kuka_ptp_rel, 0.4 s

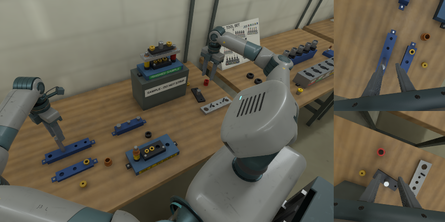R joints 87 71 -79 85 -91 99 -76, 573 -588 134, -1 1 -100, -100 0 1, 49. L joints 98 38 -92 81 96 -94 -32, 692 268 157, -2 0 -100, -96 -26 2, 37. Torso joints 695. Base. Camera 29 303 862, 48 -49 -72, -68 -73 5

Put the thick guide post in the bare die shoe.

R: PTP_REL {A1 -2.50, A2 -4.18, A3 -3.55, A4 -15.16, A5 -0.63, A6 -6.65, A7 -10.86}
L: PTP_REL {A1 0.29, A2 -0.83, A3 -1.15, A4 -2.55, A5 0.28, A6 0.78, A7 -1.84}
